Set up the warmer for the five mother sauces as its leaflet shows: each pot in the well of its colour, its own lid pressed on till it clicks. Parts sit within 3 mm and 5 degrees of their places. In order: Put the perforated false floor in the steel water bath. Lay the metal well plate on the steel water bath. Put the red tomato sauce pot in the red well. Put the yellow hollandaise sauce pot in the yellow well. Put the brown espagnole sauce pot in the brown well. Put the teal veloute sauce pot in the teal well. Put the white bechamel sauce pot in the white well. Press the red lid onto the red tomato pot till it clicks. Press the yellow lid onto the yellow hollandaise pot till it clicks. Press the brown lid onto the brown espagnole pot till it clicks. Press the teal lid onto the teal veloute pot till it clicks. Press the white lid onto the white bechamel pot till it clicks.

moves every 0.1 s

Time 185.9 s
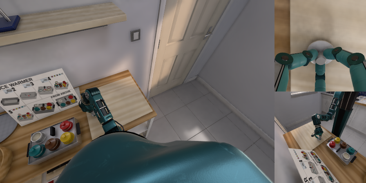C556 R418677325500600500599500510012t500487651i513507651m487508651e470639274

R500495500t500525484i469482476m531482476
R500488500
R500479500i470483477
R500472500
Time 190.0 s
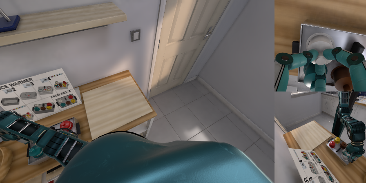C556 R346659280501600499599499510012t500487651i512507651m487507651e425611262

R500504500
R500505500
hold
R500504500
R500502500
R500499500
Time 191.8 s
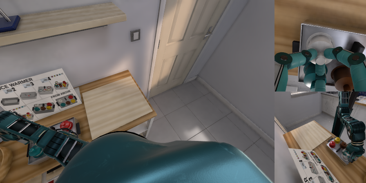C556 R346659280500600499599500510016t500485652i514508652m485509652e425612262

Rt500498499i501501499m499501499
R500501500t500497500i503501500m498501500
Rt500497500m498501500
R500499500t500499500
R500492500m498501500
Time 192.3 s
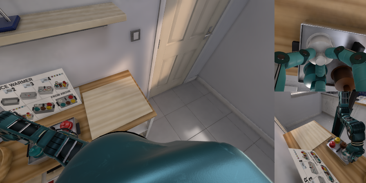C556 R346660280501600499599499510021t500482651i517510651m483510651e425612262

R501484500t500499500
R505475502501500501500t500498501i501501501m499501501
R513471504501501501500t500494501i504502501m497502501
R526476507502502502500t500489501i509505501m492505501
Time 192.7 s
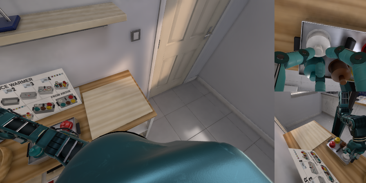C556 R348651281499600500600501510025t500479652i518510652m482511652e426613262

R538484510502503504500t500485501i513508501m488507501
R548491513503503504500t500486500i513508500m487507500
R552492515503503504500m491505500
R554494515503503504500
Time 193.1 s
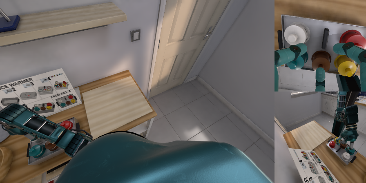C556 R366645286492600505600507506056t500463652i531518652m469518652e438626263

R554495514503503505500
R554496514503503504500
R554497514503503504500
R553498515503504504500
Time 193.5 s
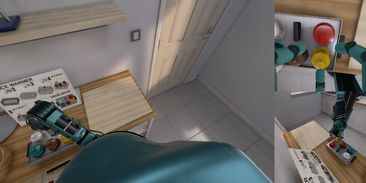C556 R388643292485598510599515502060t500462652i533519652m467519652e453636263

R554499515504504504500
R552499515504503504500
R549499513503503503500
R537500510502502502500
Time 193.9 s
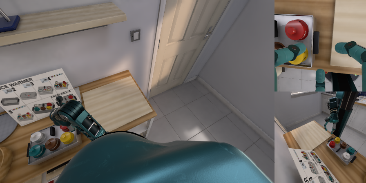C556 R409642298479596516598522498060t500462652i533519652m467519652e468643262

R524501507
R511501504
hold
hold
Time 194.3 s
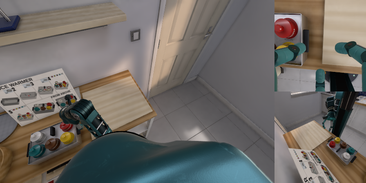C556 R416642299478596517597523498060t500462652i533519652m467519652e472644261

hold
hold
hold
hold
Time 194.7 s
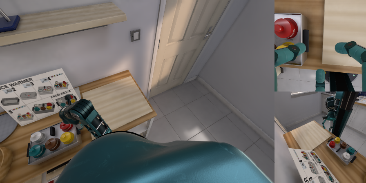C556 R415642299478596517597522498060t500462652i533519652m467519652e472644261

hold
hold
hold
hold
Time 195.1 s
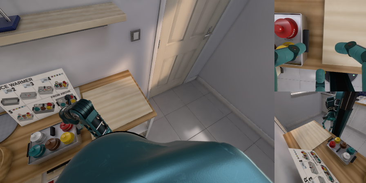C556 R416642299479596517597522498060t500462652i533519652m467519652e472644261

done
